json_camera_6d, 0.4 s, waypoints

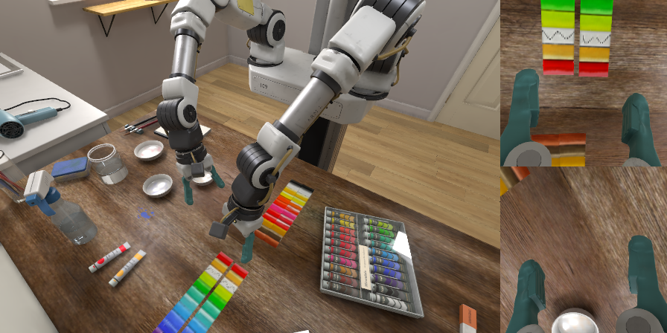R -110 60 588, 21 87 45, -79 42 -44, 72. L -36 161 510, -26 84 48, -67 -52 54, 72. Camera 552, 0 -72 -70
{"right": {"position": [-0.110, 0.060, 0.588], "rotation": [0.569, 0.264, -0.779, -0.794, 0.422, -0.437], "gripper": 0.072}, "left": {"position": [-0.036, 0.161, 0.510], "rotation": [-0.695, 0.178, -0.696, -0.668, -0.516, 0.536], "gripper": 0.072}}

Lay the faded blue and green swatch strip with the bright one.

{"right": {"position": [-0.110, 0.060, 0.588], "rotation": [0.568, 0.264, -0.779, -0.795, 0.421, -0.437], "gripper": 0.072}, "left": {"position": [-0.002, 0.130, 0.495], "rotation": [-0.697, 0.183, -0.694, -0.668, -0.517, 0.535], "gripper": 0.072}}
